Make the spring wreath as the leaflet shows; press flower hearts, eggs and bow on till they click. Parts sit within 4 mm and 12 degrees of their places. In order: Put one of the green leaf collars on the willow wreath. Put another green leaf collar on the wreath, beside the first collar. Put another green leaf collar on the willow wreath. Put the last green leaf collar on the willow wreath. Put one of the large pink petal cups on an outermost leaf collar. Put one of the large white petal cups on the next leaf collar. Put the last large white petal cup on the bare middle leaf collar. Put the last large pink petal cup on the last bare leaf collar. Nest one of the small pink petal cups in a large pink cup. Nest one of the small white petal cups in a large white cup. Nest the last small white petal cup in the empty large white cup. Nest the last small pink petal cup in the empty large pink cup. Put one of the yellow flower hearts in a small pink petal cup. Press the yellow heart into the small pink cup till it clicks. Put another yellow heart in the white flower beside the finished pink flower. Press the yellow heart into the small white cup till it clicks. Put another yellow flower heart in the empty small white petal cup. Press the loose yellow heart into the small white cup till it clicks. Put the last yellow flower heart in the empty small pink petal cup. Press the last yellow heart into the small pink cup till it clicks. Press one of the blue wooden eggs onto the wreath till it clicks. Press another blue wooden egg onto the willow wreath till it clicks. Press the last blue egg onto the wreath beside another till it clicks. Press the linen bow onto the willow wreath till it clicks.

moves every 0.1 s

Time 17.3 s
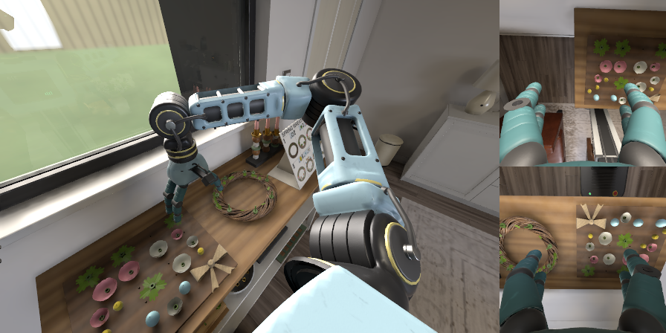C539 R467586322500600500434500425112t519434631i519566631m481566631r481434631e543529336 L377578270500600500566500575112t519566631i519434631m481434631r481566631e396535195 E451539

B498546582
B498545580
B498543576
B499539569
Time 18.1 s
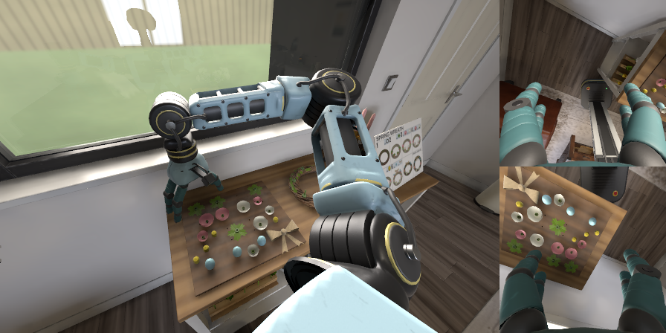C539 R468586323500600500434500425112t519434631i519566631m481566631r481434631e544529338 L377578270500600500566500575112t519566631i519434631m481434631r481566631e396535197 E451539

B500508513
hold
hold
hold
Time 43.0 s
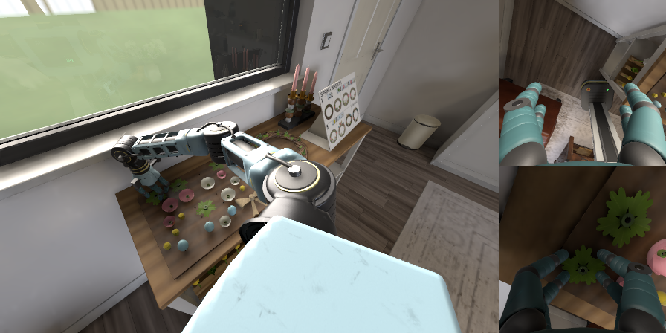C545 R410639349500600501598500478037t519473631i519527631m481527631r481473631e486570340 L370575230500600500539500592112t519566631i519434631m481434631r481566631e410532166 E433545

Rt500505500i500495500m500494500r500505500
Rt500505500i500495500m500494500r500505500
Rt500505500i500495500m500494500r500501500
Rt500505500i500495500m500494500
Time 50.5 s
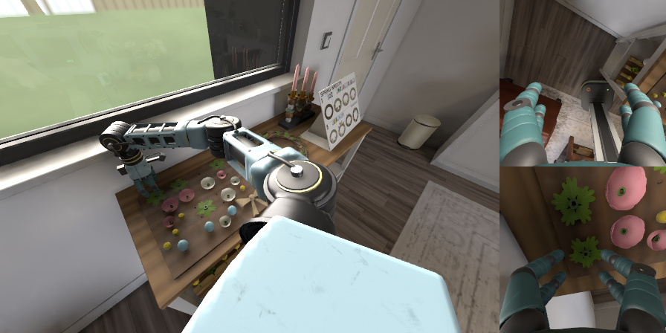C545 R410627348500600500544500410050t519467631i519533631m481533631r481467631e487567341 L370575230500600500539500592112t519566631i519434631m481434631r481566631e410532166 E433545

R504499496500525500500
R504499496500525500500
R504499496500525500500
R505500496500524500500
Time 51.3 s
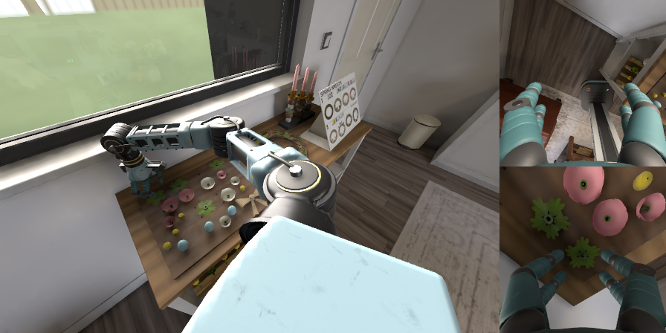C545 R412627346500600500502500400050t519467631i519533631m481533631r481467631e489568342 L370575230500600500539500592112t519566631i519434631m481434631r481566631e410532166 E433545

hold
hold
R502509500t500497500i500503500m500503500r500497500
R502520500500498500500
R502530500
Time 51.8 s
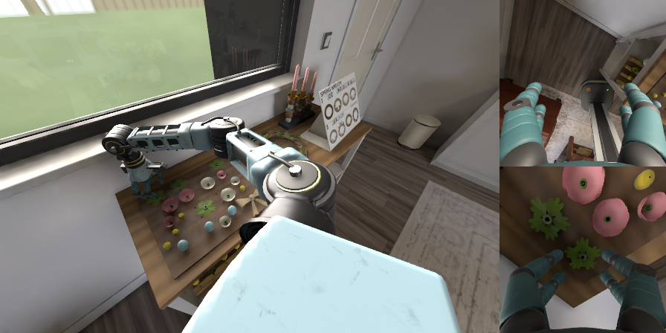C545 R412629346500600500502500400054t519465631i519534631m481535631r481465631e489569342 L370575230500600500539500592112t519566631i519434631m481434631r481566631e410532166 E433545

R502533500
R502529500
R501522499
R501513499
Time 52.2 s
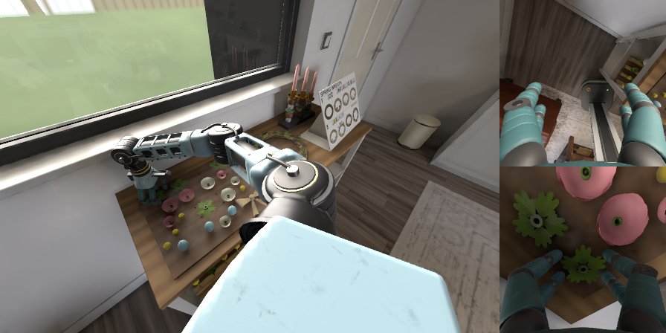C545 R413639346501600500504500400055t519464631i519535631m481536631r481464631e488572341 L370575230500600500539500592112t519566631i519434631m481434631r481566631e410532166 E433545

hold
hold
Ri500501500
hold
hold
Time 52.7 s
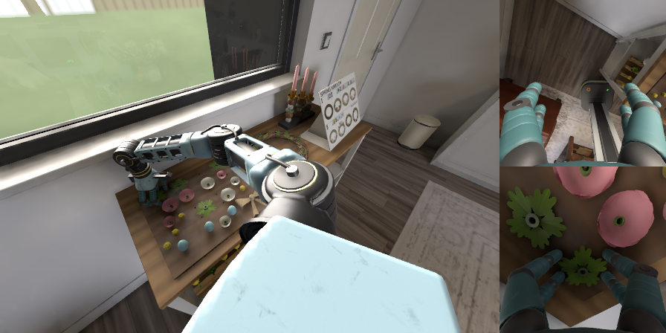C545 R412640346500600500504500400055t519464631i519535631m481536631r481464631e488573341 L370575230500600500539500592112t519566631i519434631m481434631r481566631e410532166 E433545

R501499500
R501498500
R501497499
hold
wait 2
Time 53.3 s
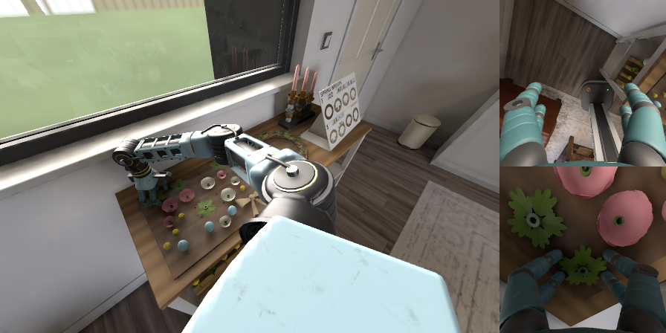C545 R412640346500600500504500400056t519464631i519536631m481536631r481464631e488572341 L370575230500600500539500592112t519566631i519434631m481434631r481566631e410532166 E433545

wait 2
Rt500505500i500495500m500495500r500505500
hold
Rt500505500i500495500m500495500r500505500
Rt500505500i500495500m500495500r500505500
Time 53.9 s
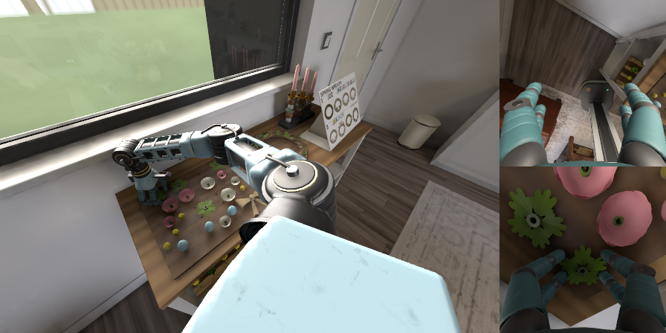C545 R412640346500600500504500400047t519468631i519532631m481532631r481468631e488572341 L370575230500600500539500592112t519566631i519434631m481434631r481566631e410532166 E433545

Rt500505500i500495500m500495500r500505500
Rt500505500i500495500m500495500r500505500
Rt500504500i500495500m500495500r500505500
Rt500504500i500495500m500495500r500505500
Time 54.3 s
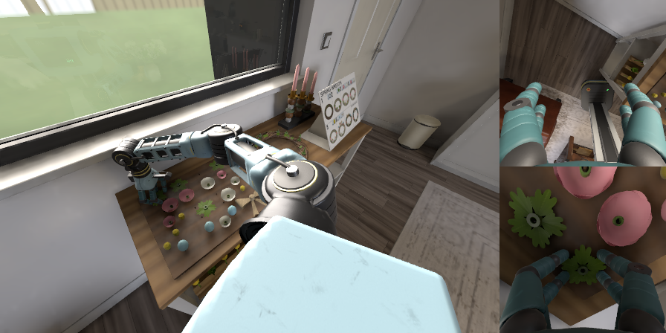C545 R412639346500600500504500400037t519474631i519527631m481528631r481472631e488572341 L370575230500600500539500592112t519566631i519434631m481434631r481566631e410532166 E433545

R501500500t500504500i500495500m500495500r500500499
Rt500504500i500495500m500500499r500499500
Rt500504500i500495500
Rt500504500i500495500m500501500
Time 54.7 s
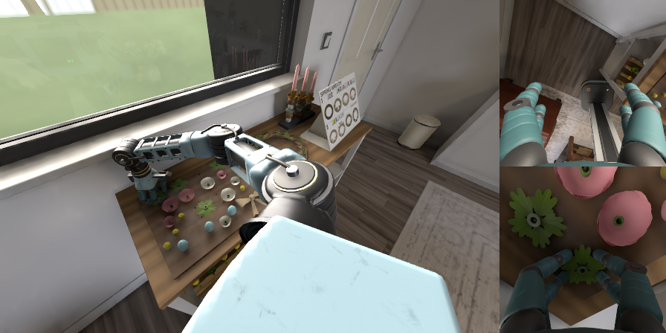C545 R412639346500600500504500400026t519479631i519521631m481527631r481471631e488572341 L370575230500600500539500592112t519566631i519434631m481434631r481566631e410532166 E433545

Rt500504500i500495500
Rt500504500i500495500
Rt500504500i500495500
Rt500504500i500495500
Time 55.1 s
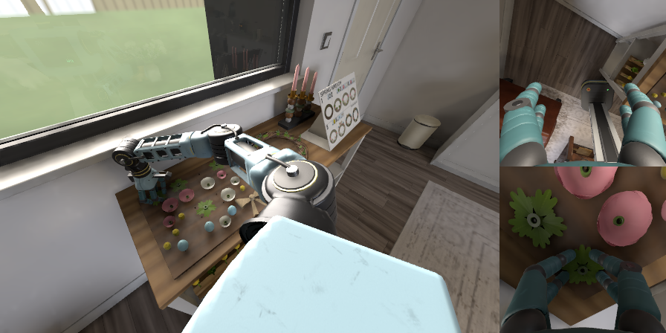C545 R412639346500600500504500400017t519483631i519516631m481528631r481471631e488572341 L370575230500600500539500592112t519566631i519434631m481434631r481566631e410532166 E433545

Rt500504500i500499500
Rt500504500i500501500
Rt500504500
Rt500504500
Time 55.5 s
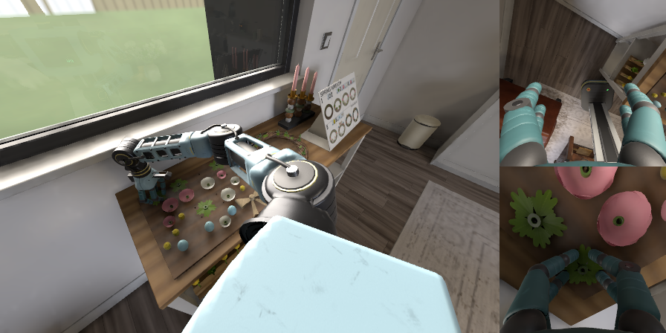C545 R412639346500600500504500400012t519488631i519516631m481528631r481471631e488572341 L370575230500600500539500592112t519566631i519434631m481434631r481566631e410532166 E433545

Rt500502500
Rt500502499i500494498m500494499r500506499
Rt500505497i500489496m500489497r500511497
Rt500507496i500486494m500485496r500514496
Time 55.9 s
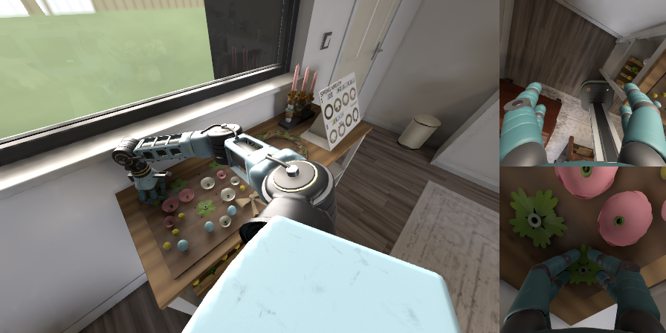C545 R412639346500600500504500400008t519489631i519513630m481526631r481474631e488572341 L370575230500600500539500592112t519566631i519434631m481434631r481566631e410532166 E433545

R501497499i500488495
R502491499
R502480499t499506498i500491497m500490498r500508499e499490503
R501467499t499505499i500493498m500492499r500506499
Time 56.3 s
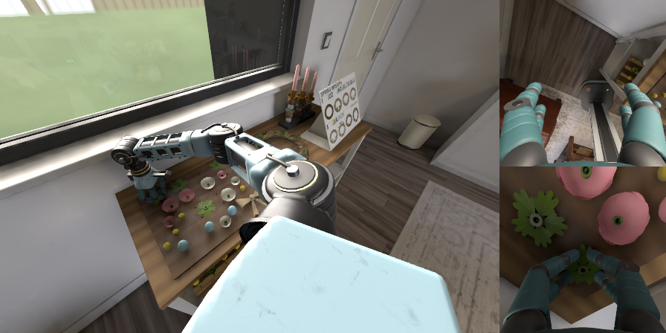C545 R413637346500600500504500400008t519489630i519513630m481525630r481476630e489571341 L370575230500600500539500592112t519566631i519434631m481434631r481566631e411532166 E433545

R501462499
R501465499
R501474499t500506497i500491496m500491497r500507498
Ri500490496m500490497r500509498
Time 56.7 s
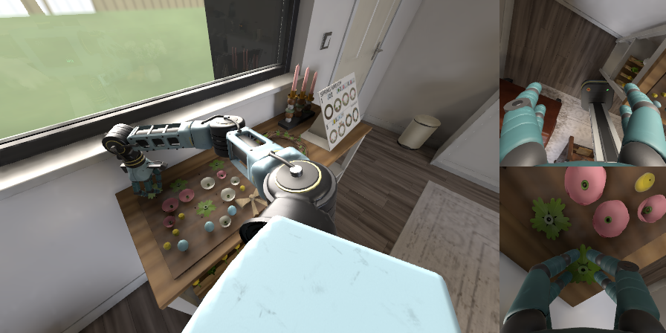C545 R412627346500600500504500400008t519489631i519513631m481525631r481476630e489567343 L370575230500600500539500592112t519566631i519434631m481434631r481566631e410532166 E433545

Rt500505498i500493497m500492498r500506499
Ri500493497
hold
hold
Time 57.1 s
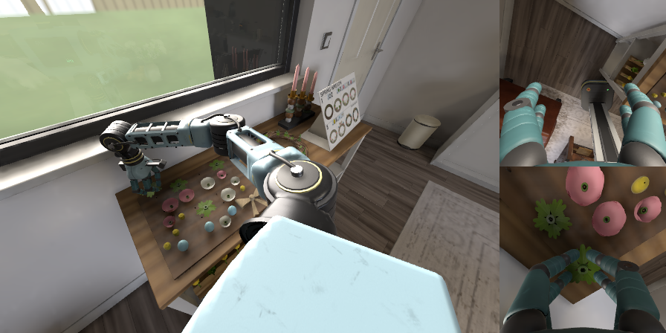C545 R412625346500600500504500400008t519488631i519512630m481525631r481476631e489566343 L370575230500600500539500592112t519566631i519434631m481434631r481566631e410532166 E433545

R511496504500501500500
R523493510500504500500
R541489519500507500500
R554486526500509500500
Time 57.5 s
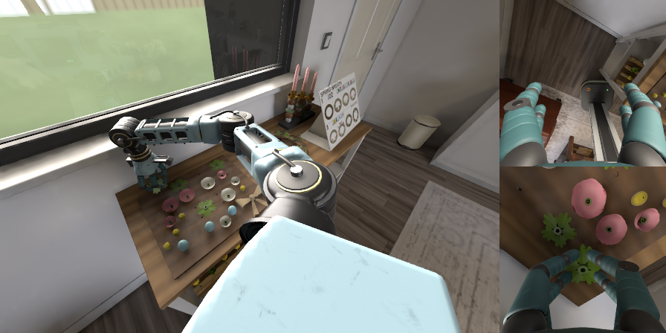C545 R420623350500600501499501400008t519488631i519512630m481525631r481476631e495566346 L370575230500600500539500592112t519566631i519434631m481434631r481566631e411532166 E433545

R564485531499511500500i500491497m500491498r500508498
R568486533499511500500t499507497i500490496m500490497r500509497
R570488533499512500500t499508497i500489495m500488497r500510497
R570492533500512499500
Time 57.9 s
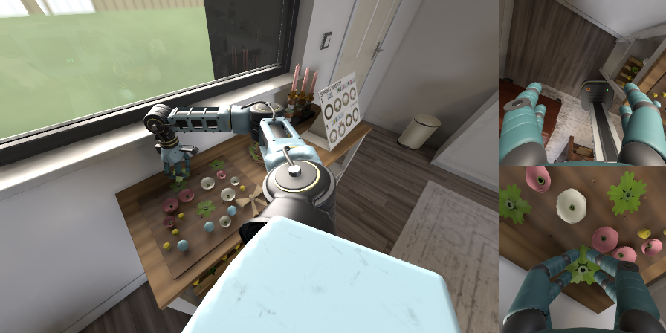C545 R437619359499600500489500401008t519488631i519512630m481525631r481476630e515562351 L370575230500600500539500592112t519566631i519434631m481434631r481566631e410532166 E433545

R571496533500512499500
R571498533500512499500
R572499533499512499500
R571499533499512499500
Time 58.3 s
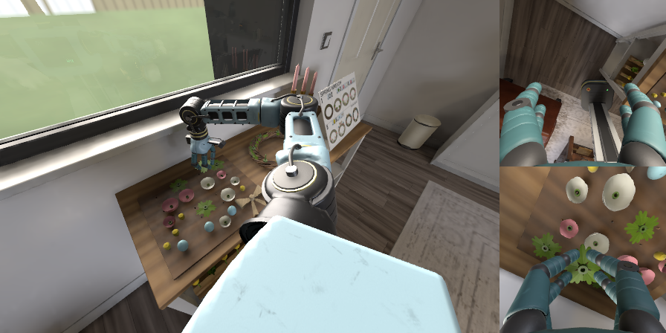C545 R462619371499600500474500403008t519488631i519512630m481525631r481476630e534557351 L370575230500600500539500592112t519566631i519434631m481434631r481566631e410532166 E433545

R571499533500512499500
R571499533500512499500
R570498533500512499500
R570498533500512499500e535486483
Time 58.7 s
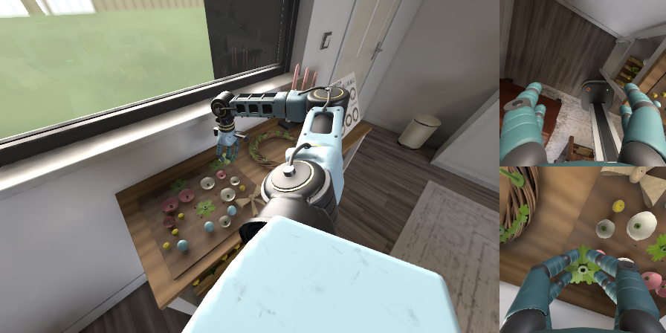C545 R484619382500600500462499408008t519488631i519512630m481525631r481476630e549551346 L370575230500600500539500592112t519566631i519434631m481434631r481566631e410532166 E433545

R570499533500512499500e532489482
R569499532500512500500
R565499530500511500500
R558499526501509500500
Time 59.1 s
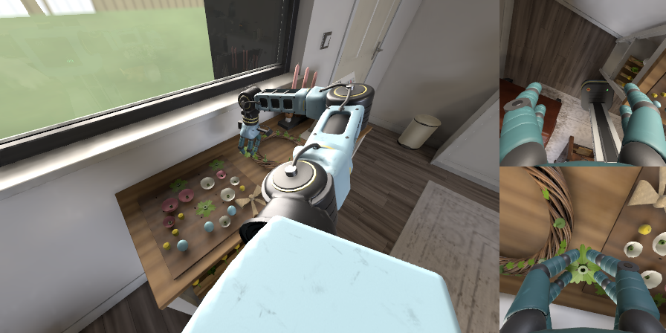C545 R505619392499600499450499413008t519488631i519512630m481525631r481476630e559547341 L370575230500600500539500592112t519566631i519434631m481434631r481566631e410532166 E433545

R545499520501506499500
R532499514
R519499508
hold
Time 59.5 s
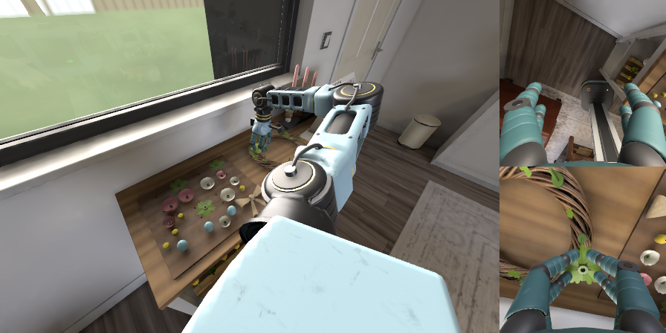C545 R515619397500600500447500415008t519488631i519512630m481524631r481476630e562546338 L369575230500600500539500592112t519566631i519434631m481434631r481566631e410533166 E433545

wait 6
R500499498
hold
R500498498
hold
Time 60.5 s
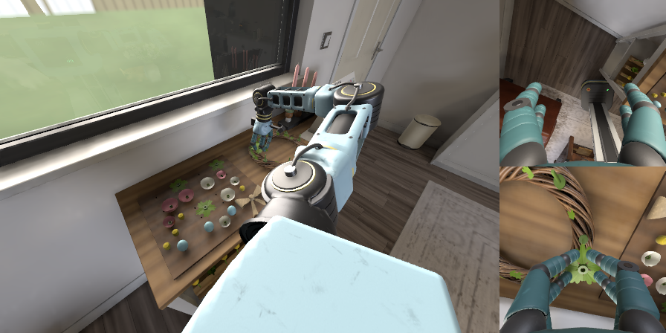C545 R516619397500600500447500415008t519488631i519512630m481524631r481476630e562545338 L369575230500600500539500592112t519566631i519434631m481434631r481566631e410532166 E433545

hold
hold
R508502493500501500500
R516504488
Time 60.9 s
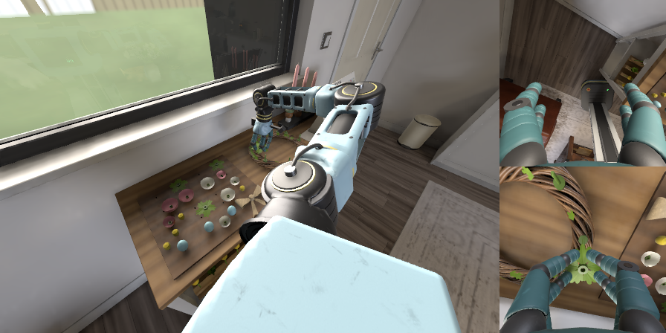C545 R517619396500600500447500415008t519488631i519512630m481524631r481476630e562545338 L370575230500600500539500592112t519566631i519434631m481434631r481566631e410532166 E433545

R520508485
R519510487
R512511491
R506511495
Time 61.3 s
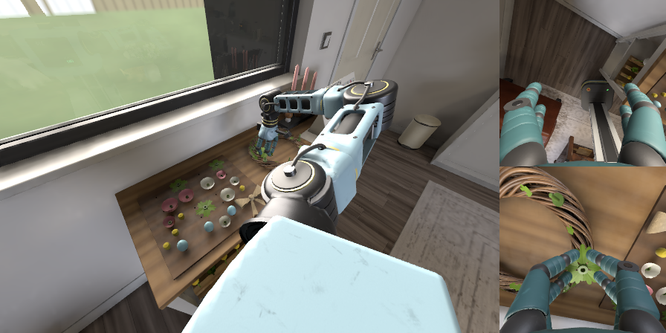C545 R521622393500600500446500416008t519489631i519512630m481524631r481476630e566543335 L369575230500600500539500592112t519566631i519434631m481434631r481566631e410533166 E433545

R502510497
R501509498
R501506498
R501503499
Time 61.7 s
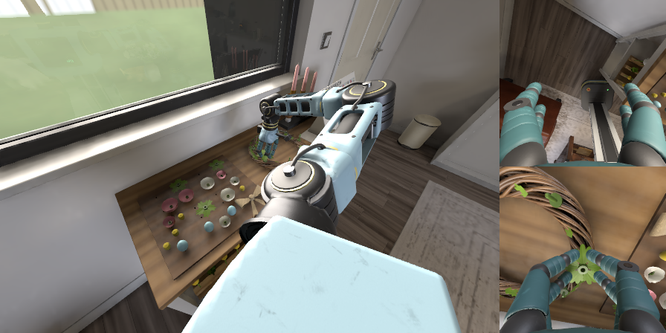C545 R522625392500600500446500416008t519488631i519512630m481524631r481476630e565543335 L369575230500600500539500592112t519566631i519434631m481434631r481566631e410533166 E433545

Re500505501
hold
hold
hold
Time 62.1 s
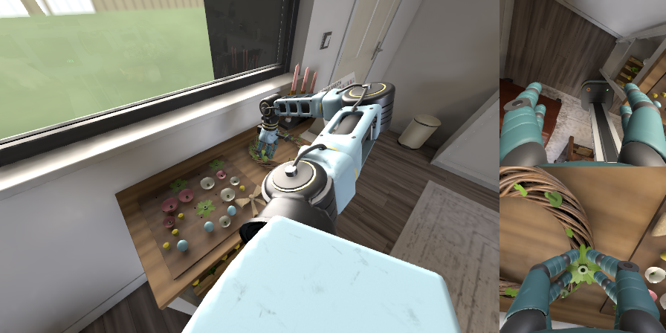C545 R522625393500600500446500416008t519488631i519512630m481524631r481476630e566545335 L369575230500600500539500592112t519566631i519434631m481434631r481566631e410533166 E433545

hold
R501505498
R501511498
R501516498
R500517499
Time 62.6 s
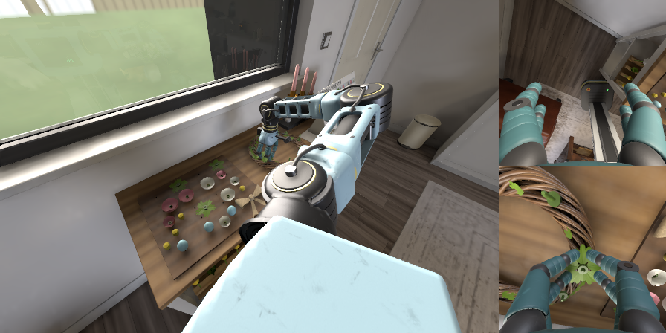C545 R522628392500600500446500416008t519488631i519512630m481524631r481476630e565545335 L369575230500600500539500592112t519566631i519434631m481434631r481566631e410533166 E433545

R500514499
R500510499
hold
hold
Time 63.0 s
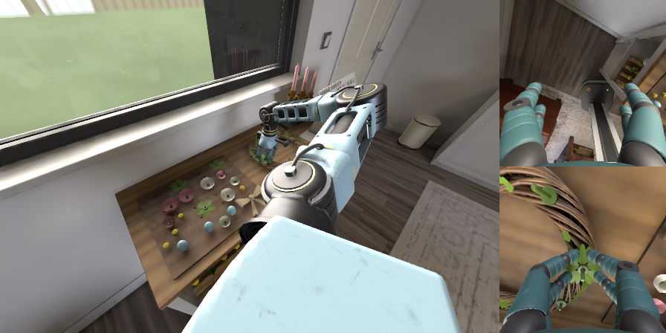C545 R522632392500600500446500416008t519488631i519512630m481524631r481476630e564546336 L369575230500600500539500592112t519566631i519434631m481434631r481566631e410533166 E433545

R500500499
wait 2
Rt500505498i500492496m500490497r500509498
Rt500494500i500503499m500497499r500502499
Rt500483501i500516501m500506500r500494501
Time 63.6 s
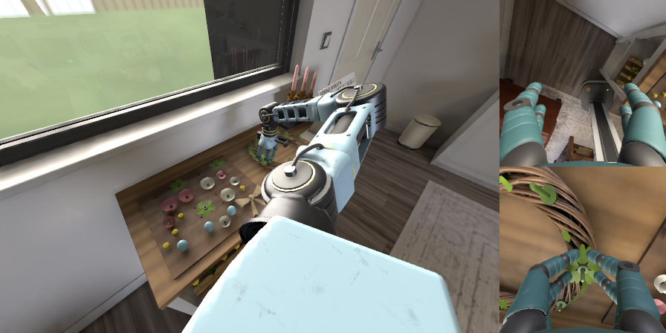C545 R522632392500600500446500416010t519487630i519513630m481524631r481475630e564546337 L369575230500600500539500592112t519566631i519434631m481434631r481566631e410533166 E433545

Rt499479501i500520501m500509500r500491501
Rt499483500i500518501m500510500r500490500
Rr500493500
Rt500497500m500502500r500498500
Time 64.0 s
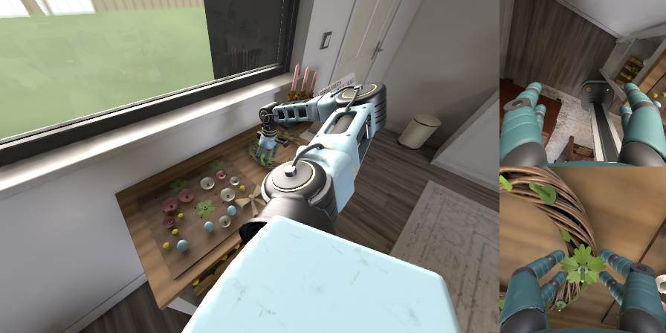C545 R522632392500600500446500416049t518467631i519532631m481533631r481466631e564546336 L369575230500600500539500592112t519566631i519434631m481434631r481566631e410533166 E433545

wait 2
R501498499
R501491499
R501480499
R498465497
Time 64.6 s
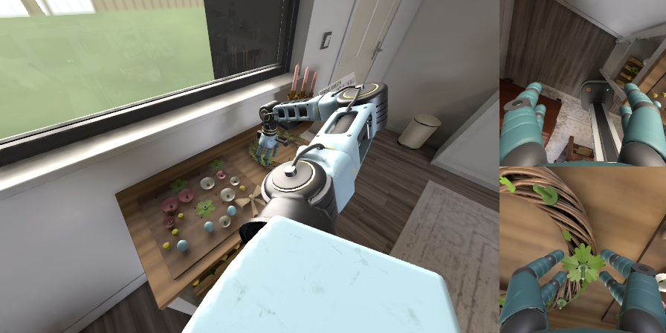C545 R522630392500600500446500416050t518466631i519533631m481533631r481467631e564545336 L369575230500600500539500592112t519566631i519434631m481434631r481566631e410533166 E433545

R493450495
R479448491
R460458485e495500504
R444474479e486507513
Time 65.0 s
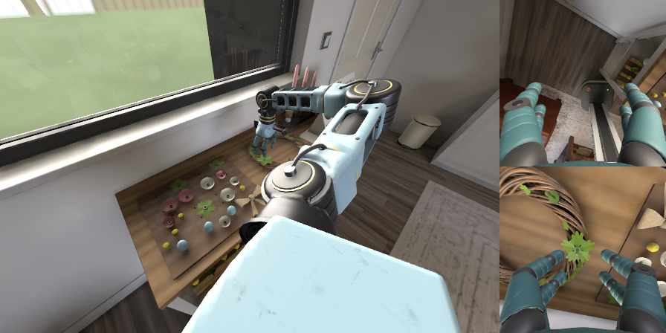C545 R517616391500600500446500416050t518466631i519533631m481533631r481467631e566543334 L369575230500600500539500592112t519566631i519434631m481434631r481566631e409533166 E433545

R433489476e477511520
R429497474e472515523
R428501473
R428502472500499501500
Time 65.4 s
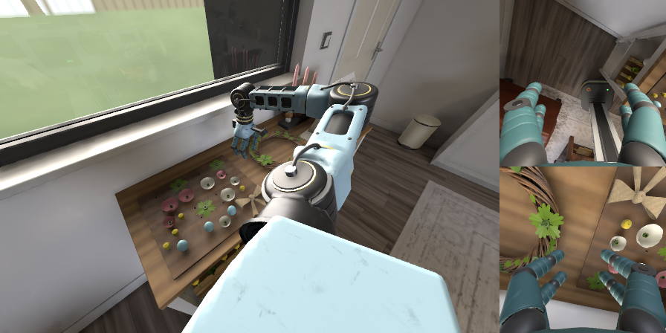C545 R495613383501600500446500416050t518466631i519533631m481533631r481467631e558547341 L370575230500600500539500592112t519566631i519434631m481434631r481566631e410532166 E433545

R428503472
R428505472
R429508473
R430512473
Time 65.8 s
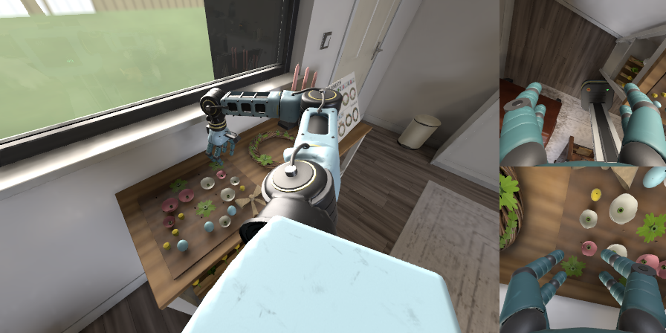C545 R472615375501600500447500415050t518466631i519533631m481533631r481467631e544553348 L370575230500600500539500592112t519566631i519434631m481434631r481566631e410532166 E433545

R430515473
R430517473
R431519473
R434519474
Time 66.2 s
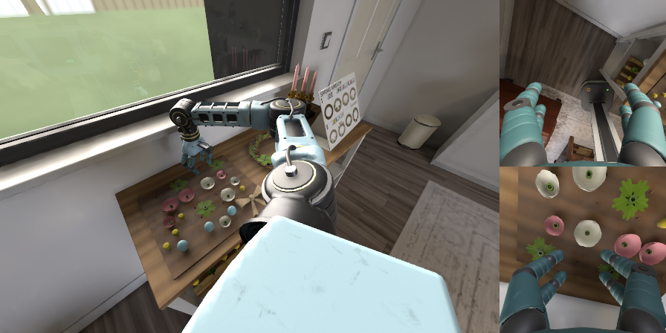C545 R450620367501600500447500415050t518466631i519533631m481533631r481467631e525561352 L370575230500600500539500592112t519566631i519434631m481434631r481566631e410532166 E433545

R440519477
R451516481
R464512486
R477507490
